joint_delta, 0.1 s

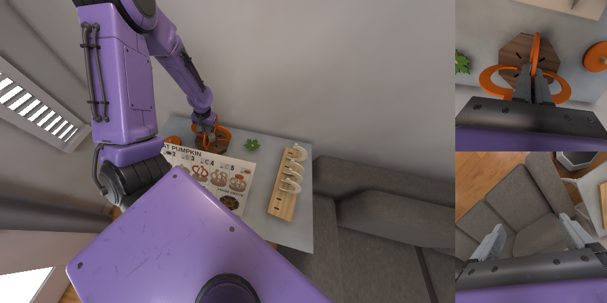R joints 156 -9 -79 101 57 -101 -50, 262 -559 520, 0 0 -100, 0 100 0, 94. L joints 147 24 -20 120 -14 -25 21, 380 408 172, 0 0 -100, -43 90 0, 9. Torso joints 822. Base. Head 40 60. Camera 101 43 761, 38 32 -87, 64 -77 0

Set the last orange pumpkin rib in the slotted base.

L489503502497497510498491 B500500500
